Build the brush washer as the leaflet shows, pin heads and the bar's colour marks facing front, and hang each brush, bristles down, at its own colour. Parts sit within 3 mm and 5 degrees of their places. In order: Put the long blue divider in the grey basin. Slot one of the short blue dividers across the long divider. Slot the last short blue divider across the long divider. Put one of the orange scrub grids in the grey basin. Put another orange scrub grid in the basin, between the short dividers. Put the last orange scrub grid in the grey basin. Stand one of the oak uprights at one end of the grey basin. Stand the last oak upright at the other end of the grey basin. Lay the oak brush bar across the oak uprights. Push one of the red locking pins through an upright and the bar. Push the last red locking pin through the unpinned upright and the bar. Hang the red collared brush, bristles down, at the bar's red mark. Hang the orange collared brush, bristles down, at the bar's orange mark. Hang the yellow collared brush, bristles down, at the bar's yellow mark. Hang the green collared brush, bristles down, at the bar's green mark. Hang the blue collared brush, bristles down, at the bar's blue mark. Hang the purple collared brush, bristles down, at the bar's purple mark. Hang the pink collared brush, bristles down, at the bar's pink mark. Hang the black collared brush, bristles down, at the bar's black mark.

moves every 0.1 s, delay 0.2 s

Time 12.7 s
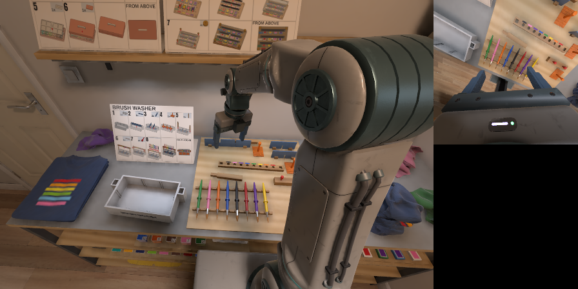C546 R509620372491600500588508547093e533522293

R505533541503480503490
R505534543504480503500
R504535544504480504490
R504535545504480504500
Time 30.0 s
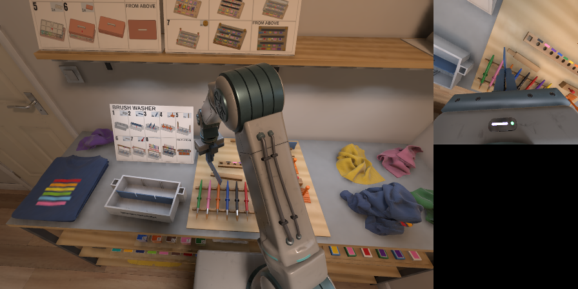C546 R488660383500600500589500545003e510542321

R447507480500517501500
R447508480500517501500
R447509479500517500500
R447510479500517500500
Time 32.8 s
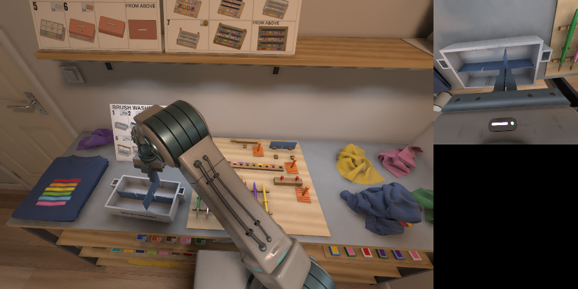C546 R432666362492599486599505484003e481556315

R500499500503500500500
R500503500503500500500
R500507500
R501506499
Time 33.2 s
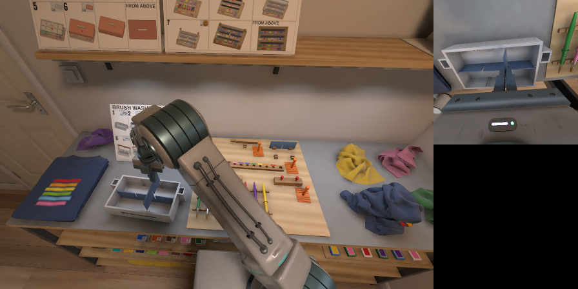C546 R432666362492599491599506484003e481554313

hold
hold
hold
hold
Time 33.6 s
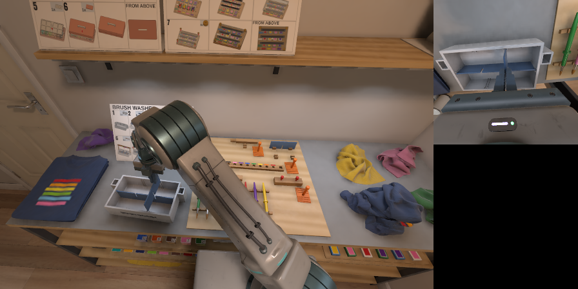C546 R433668362492599491599506485003e481555313

R500508500
R500516500
R500521500
R500520501
R500520500
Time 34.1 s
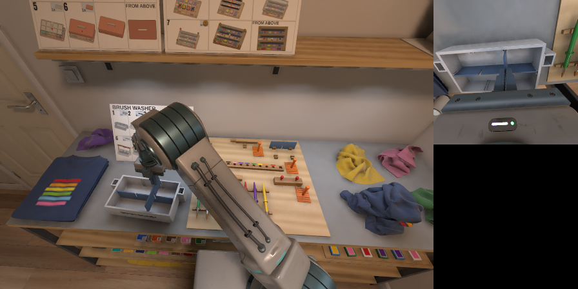C546 R432672362492599491599506485003e480556314

R500519500
R500517500
R501513500
R501508500
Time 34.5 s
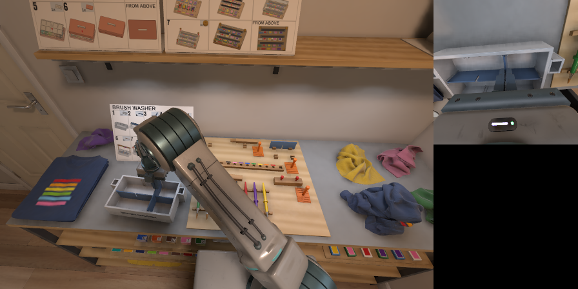C546 R432679362492599491599506485003e478561317

hold
hold
hold
R500501500500500500515
hold
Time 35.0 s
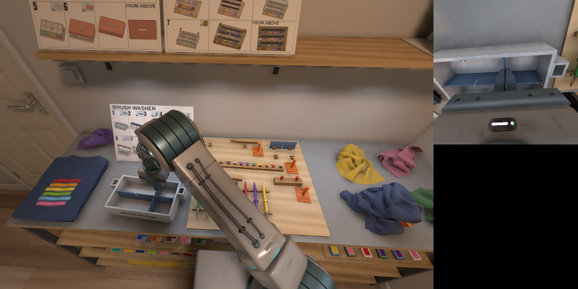C546 R432683362492599491599506485003e477563318

hold
hold
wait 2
R501484500
R505471502500499500500
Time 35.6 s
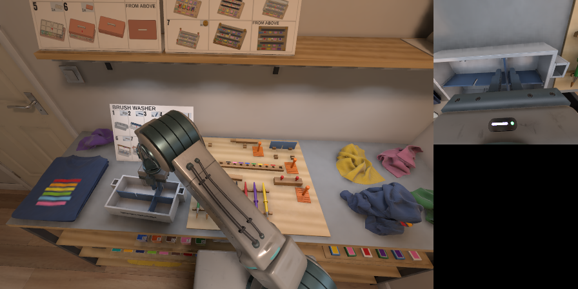C546 R432683362492599491599506485018e477563318

R519468509501494500500
R537478517501489499500
R548489524501485498500
R552495525501484498500
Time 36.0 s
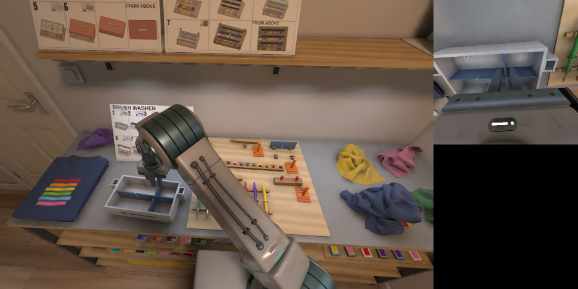C546 R435674363492599492599507488018e480558317

R552499525501483497500
R553499526501483497500
R553500526501483497500
R553499526501484498500
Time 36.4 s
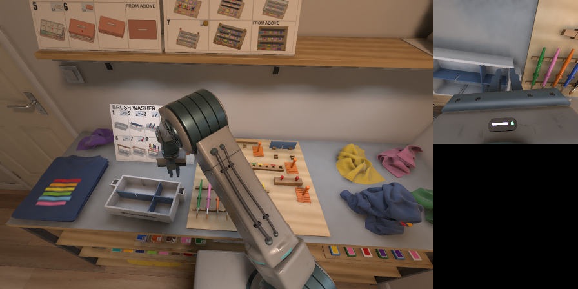C546 R455671373497600492599504510018e491553322

R552499525501484498500
R552499526500484498500e522501514
R553500526500483497500
R553500526500483497503
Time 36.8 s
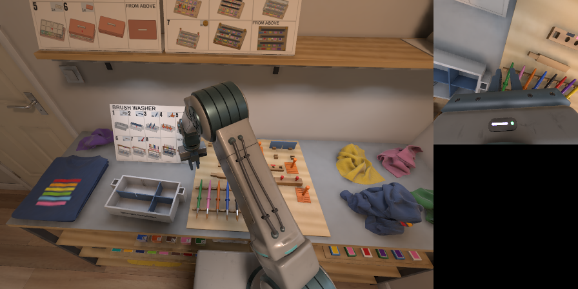C546 R476671383501600494595501532018e501552328

R553500525500483497500
R553499525500484497500
R552499526500484497500
R552499526499484497500
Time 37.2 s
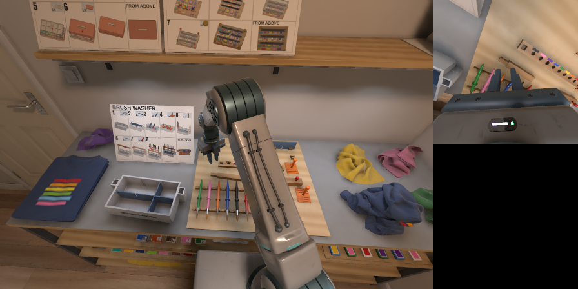C546 R497671394506600494584498553021e510554334

R553500526499484497500
R553500526499484497500
R552500525499483497500
R552499525499483497500
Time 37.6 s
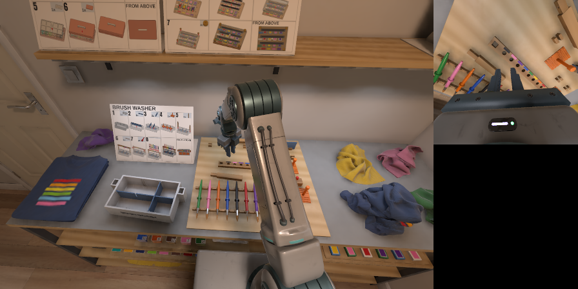C546 R518671404511599495570496571021e521557340

R553499525498484497500
R553499525498484497500
R552500526498484497500
R552499526498484497500
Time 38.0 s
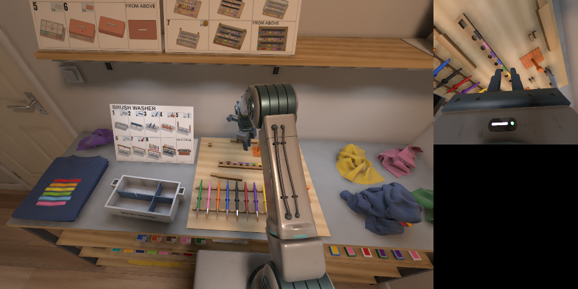C546 R539671415516599496552495585021e532562345

R552499526498484497500
R553499525498483497500
R552500525497484497500
R550500524497485497500
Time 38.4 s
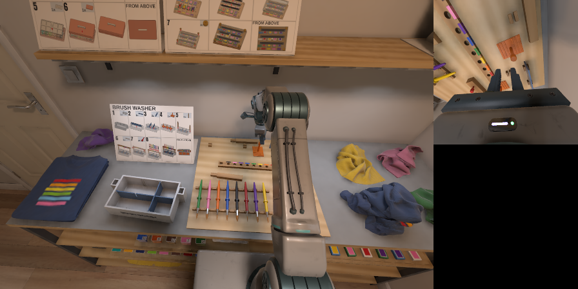C546 R560670425520598497531496595021e543570350

R540500520498488498500
R529500514499491498500
R515499507500495499500
R505500503500498499500
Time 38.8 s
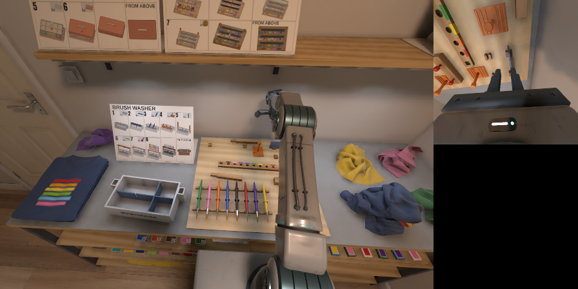C546 R579670434524597498511499599021e553583354

hold
hold
hold
R500511500
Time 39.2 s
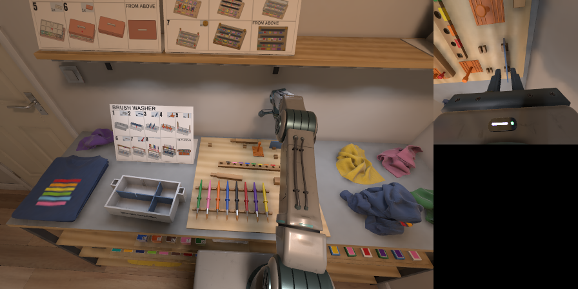C546 R583670437525597499506500600021e555586355

R500521500
R500527500
R500523501
R500522500
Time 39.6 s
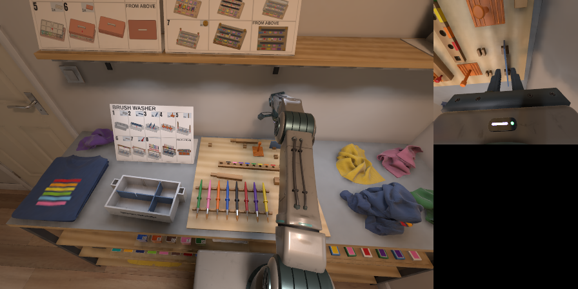C546 R583675436525597499507500600021e555588355

R500521500
R500519499
R500516500
R500510500
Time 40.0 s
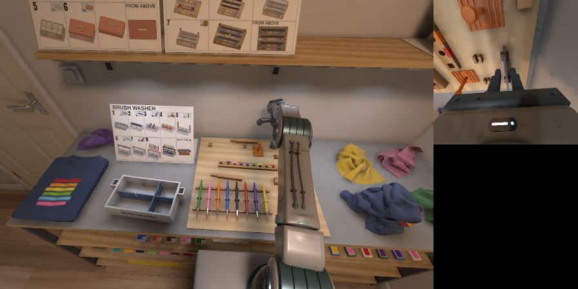C546 R583683437525597499507500600021e555594357

R500504500
hold
R500499499500500500479
R500500500
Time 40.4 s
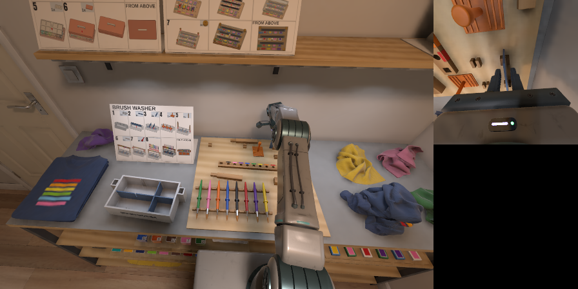C546 R583688437525597499507500600021e555597357

hold
hold
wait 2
R500484500
R499468499
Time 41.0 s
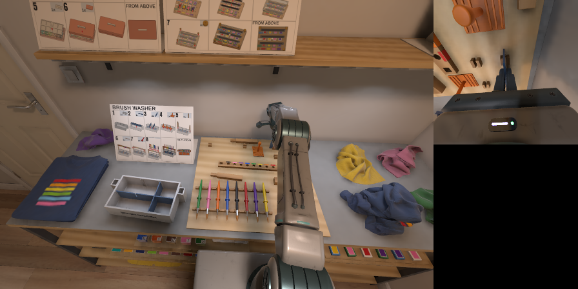C546 R583688437525597499507500600003e555597357

R495455497501501500500
R488456492500503501500
R475462485500507502500
R462471477500511502500
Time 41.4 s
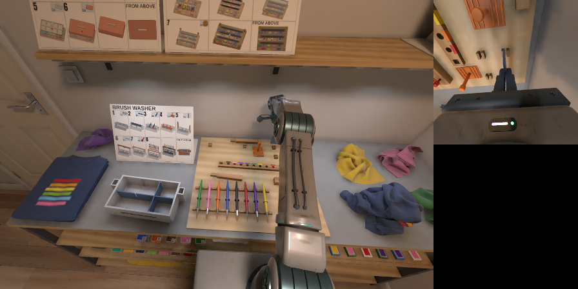C546 R582678436525597499507499600003e555589356

R453482471501514502500
R450490469501515502500
R449495468501515502500e470468485
R449496468500515502500
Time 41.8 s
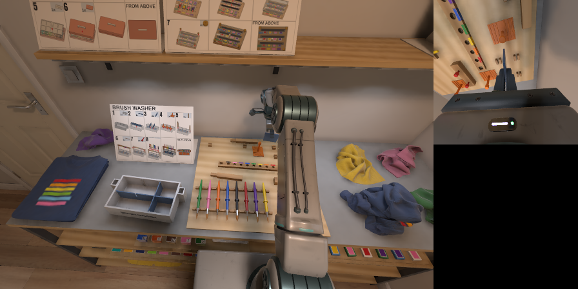C546 R567665427522597497523498597003e548572350

R448495468500515502500
R448495468500515502500
R448496470500515502500
R447497470500515502500
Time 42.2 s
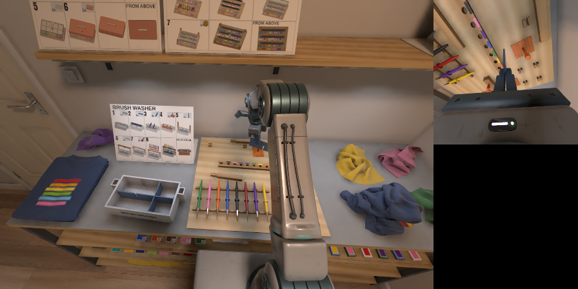C546 R546663414519598493542498591003e537560344

R446498472500515501500
R446498473500515501500
R445499474500515501500
R445500476499515502500
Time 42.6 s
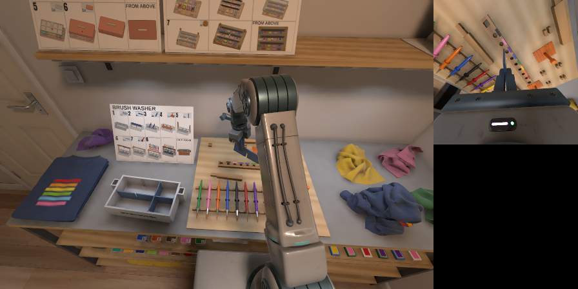C546 R525662402515598491560498580003e526553338

R444501477499515502500
R444501478499515501500
R444502478499516501500
R443502479499516501500
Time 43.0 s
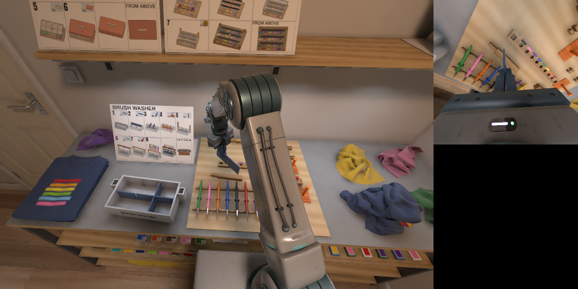C546 R502662392511599487576500565003e516551333

R444503480499515501500
R443503481499515500500
R443503481499515500500
R442504482499515500500e470511492
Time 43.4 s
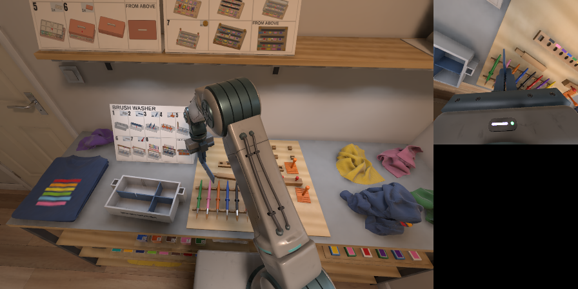C546 R480663384507598484588502547003e506551330

R443504482498515500500e470513492
R442505483498516500500
R442505484498516500500
R442505484498515500500
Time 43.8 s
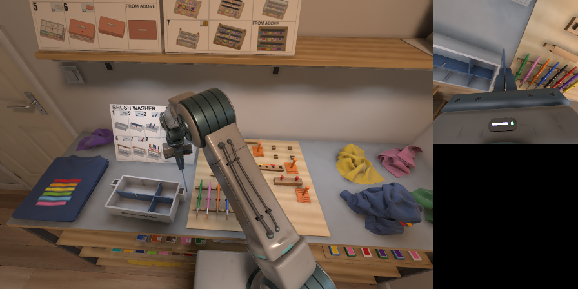C546 R457665376504598480596502528003e494556327

R442505484498515500500
R442505484498515500500
R443506485498515500500
R445505486498514500500
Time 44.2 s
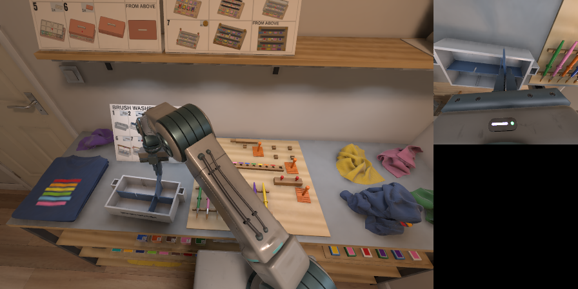C546 R433667370500597477600501506003e483564325

R455504489498512500500
R467503492499509500500
R483502496
hold
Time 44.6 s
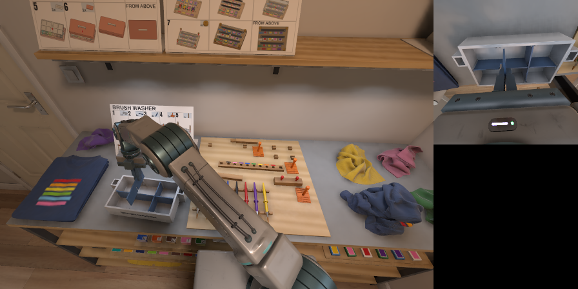C546 R415669365497597475599500489003e473575323

hold
hold
hold
hold
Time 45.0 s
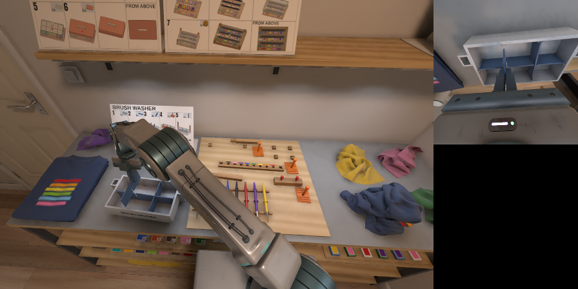C546 R410669364496597475599500485003e471577322

R501501501
R501504501499501500500
R501506501
R500507500
R500506500
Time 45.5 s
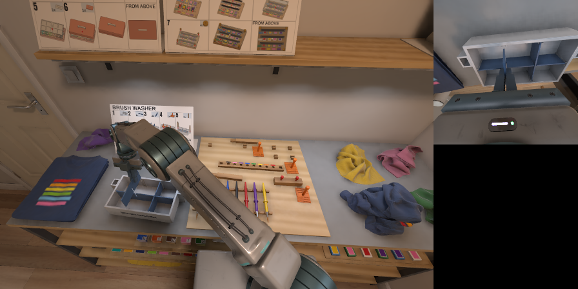C546 R411670364496596474599500485003e471578323

R500506500
R500504500
hold
hold
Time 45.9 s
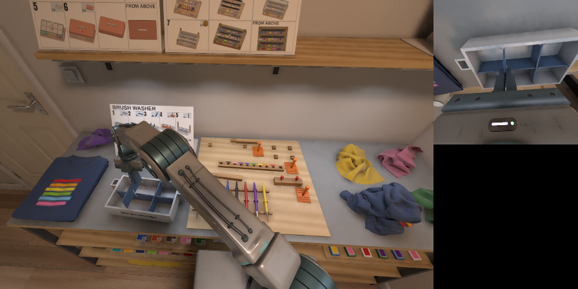C546 R411673364496596474599500485003e471580323

R500508500
R500515500
R501521500
R500520500
R501520500
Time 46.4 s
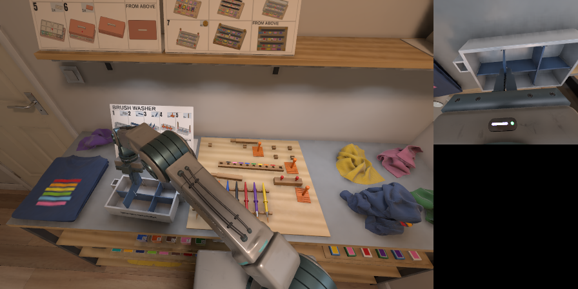C546 R410676364496596474599500485003e470582324

R500519500
R500517500
R500514499
R500508500
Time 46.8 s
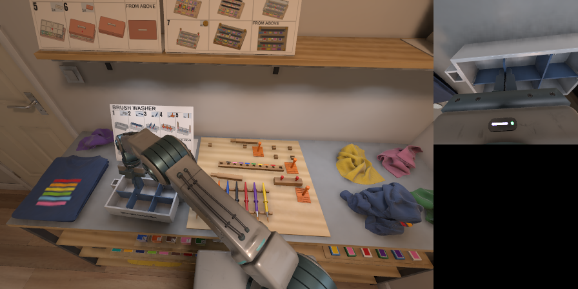C546 R411684364496596474599500485003e469586325

hold
hold
R501501500500500500515
hold
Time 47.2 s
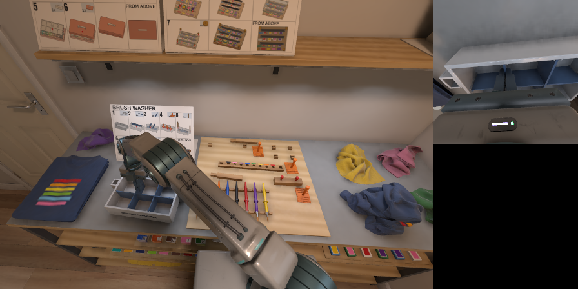C546 R410688364496596474599500485003e469589326

hold
hold
hold
hold
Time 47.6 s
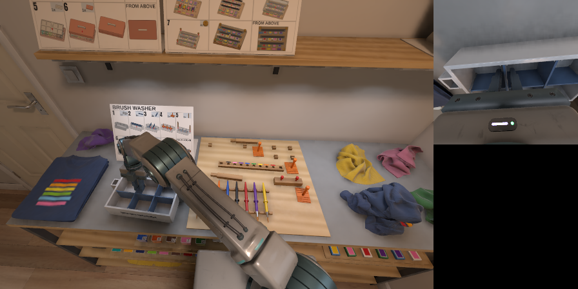C546 R411688364496596474599500485018e469589326

R501484500
R504469502
R519464509501500500500
R537473516502501499500
R550482522502502499500
R553487524503502499500
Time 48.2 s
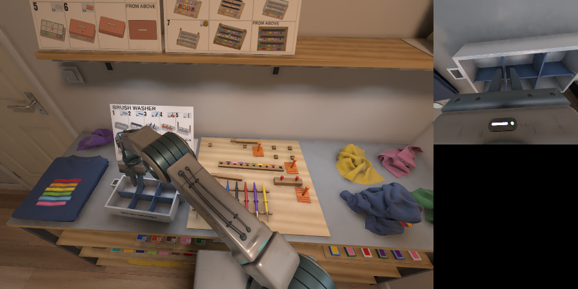C546 R413679365496597474599501485018e471582325

R555490525503501499500e523476505
R554490525503501499500
R554491524502501499500
R555491524502502499500
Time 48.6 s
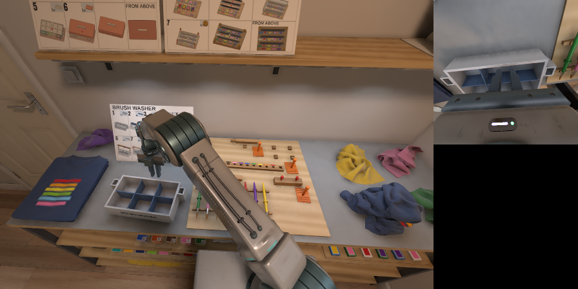C546 R433673374496598478598500482018e481569327

R555493525503502499500
R555494525503502499503
R555495524503502499500
R555496524503502499500
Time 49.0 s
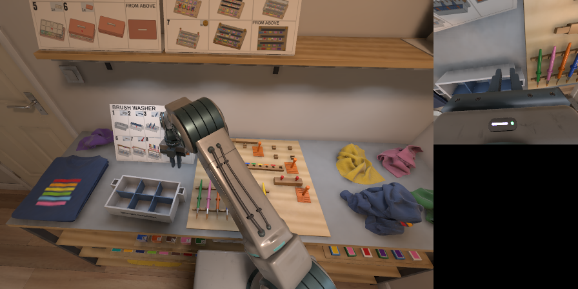C546 R452670383496598481598500480018e491562330

R554497525503501499500
R554498525503501499505
R555499525502502499500
R555499524503502499500
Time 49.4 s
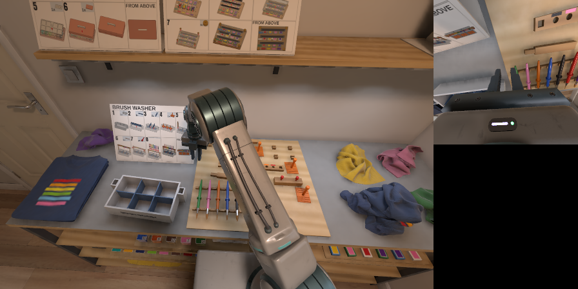C546 R477668394497599486598500478021e501559334

R555500524503502499500
R555500524503502499506
R555501525503502499500
R555501525503501500503
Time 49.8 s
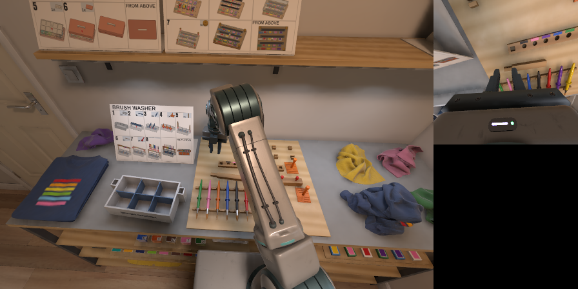C546 R499667404498599490597500476026e511559338

R555501525503501500500
R555502524503502499504e524512513
R555503524503502499500e523514513
R554503525503502499503
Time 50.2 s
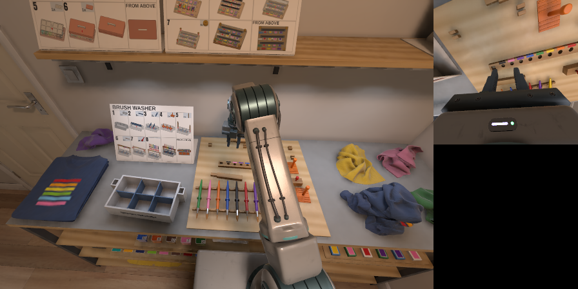C546 R521668414498600494596500474035e522562344

R554503525503502500500
R552503523503502500500
R543502519
R531502514502501499500
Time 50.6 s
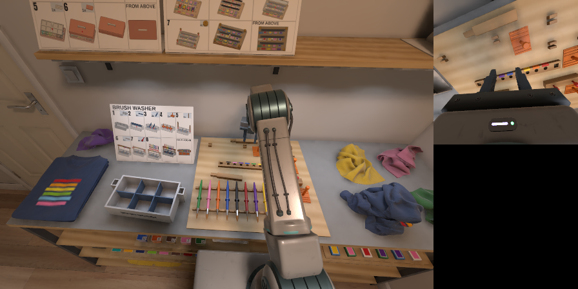C546 R540669423499600497596500471042e532569349

R516502507
R505500503501500499503
R500500500
hold
